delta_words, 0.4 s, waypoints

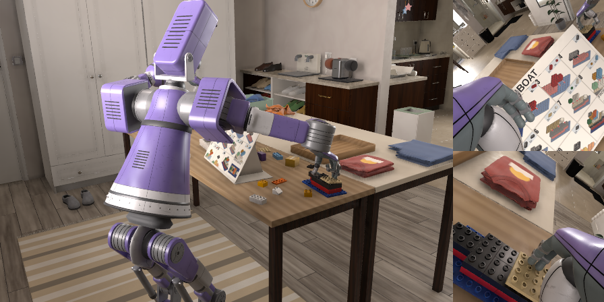R 384 625 1600, -7 100 -2, 92 7 38, 66, tips 16 16 107, 20 97 125, 4 96 126, -10 40 66. L -120 385 1983, 0 100 0, -100 0 -3, 46, tips 15 -17 124, 23 -78 125, 6 -78 125, -10 -41 66. Base. Camera 1498, -1 30 95, 100 3 0

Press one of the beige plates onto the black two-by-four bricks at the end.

R left 3 up 3 near 5 tipnear 1 tipleft 3 open 5t500500500i504499501m500510499r500500501 L right 3 away 1 tipaway 0 open 1t500500500i500500500r500500500 B500500500
